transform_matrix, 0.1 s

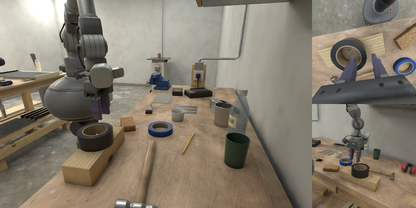R 308 -275 152, 0 1 -100, 0 100 1, 42. Camera 653 -782 388, -26 91 -33, 96 27 -1
matrix: -1.000 -0.001 0.000 0.308 -0.001 1.000 0.005 -0.275 0.000 0.005 -1.000 0.152; gripper: 0.042

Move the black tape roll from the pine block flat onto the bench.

matrix: -1.000 0.000 0.000 0.306 0.000 1.000 0.000 -0.277 0.000 0.000 -1.000 0.150
